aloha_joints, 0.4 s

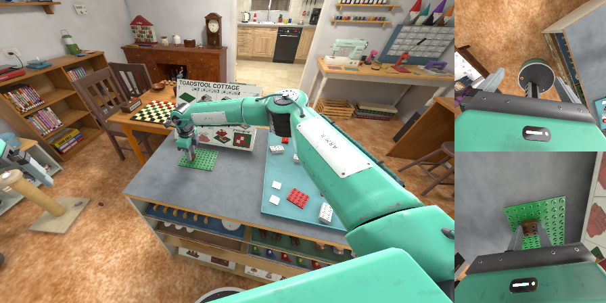R joints 93 3 -111 60 -77 74 -10, 698 27 33, 0 1 -100, 90 -43 0, 31. L joints 110 77 -86 124 108 -107 73, 416 380 265, -1 0 -100, 39 -92 0, 110. Torso joints 625. Base. Camera 136 -16 561, 71 -16 -68, -22 -98 0
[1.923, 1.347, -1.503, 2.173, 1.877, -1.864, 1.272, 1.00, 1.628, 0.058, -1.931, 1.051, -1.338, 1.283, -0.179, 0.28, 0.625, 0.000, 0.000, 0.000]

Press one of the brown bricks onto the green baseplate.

[1.923, 1.346, -1.503, 2.171, 1.877, -1.864, 1.272, 1.00, 1.622, 0.052, -1.930, 1.035, -1.336, 1.286, -0.189, 0.00, 0.624, 0.000, 0.000, 0.000]
